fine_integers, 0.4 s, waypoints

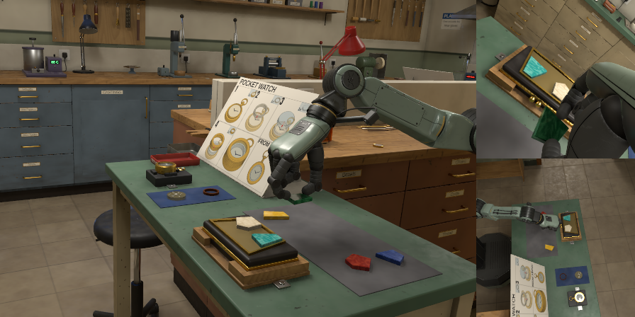R 610 -153 86, -1 1 -100, 100 6 -1, 19, tips 23 30 129, 23 81 131, 8 54 76, -13 51 67. Base. Camera 1174 583 404, -48 -84 -26, -87 49 6
61018,-15303,8556,-21470,-22747,-76,1883,2253,2961,12897,2276,8137,13086,796,5370,7590,-1334,5095,6734,0,0,0

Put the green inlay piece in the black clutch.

65486,-15504,8556,-26597,-16664,61,378,2247,3497,12684,2388,7407,12825,797,5372,7581,-1331,5099,6725,14,0,4
